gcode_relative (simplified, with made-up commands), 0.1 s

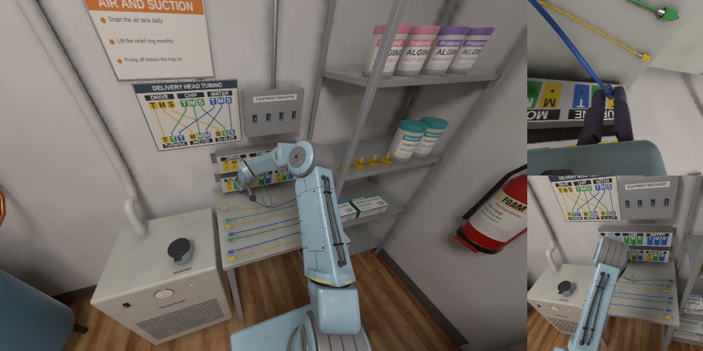R 698 79 138, 33 19 -92, -48 88 1, 13. Camera 23 160 735, 77 -23 -59, -29 -96 0

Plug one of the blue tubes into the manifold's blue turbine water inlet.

G91 G1 X14.0 Y-7.9 Z-13.8 A0.7 B-2.1 C-6.6 S0.0
